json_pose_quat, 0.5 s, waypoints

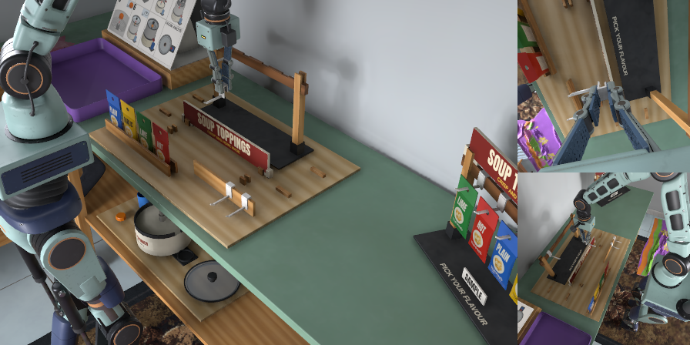R 510 -59 240, 5 0 -100, 100 2 5, 14. Base. Camera -392 -1250 1050, 53 61 -59, 76 -65 0
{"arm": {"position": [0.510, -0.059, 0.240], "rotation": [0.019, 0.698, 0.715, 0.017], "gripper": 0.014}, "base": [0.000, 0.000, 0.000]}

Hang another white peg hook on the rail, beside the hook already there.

{"arm": {"position": [0.631, 0.009, 0.280], "rotation": [0.025, 0.699, 0.714, 0.025], "gripper": 0.009}}
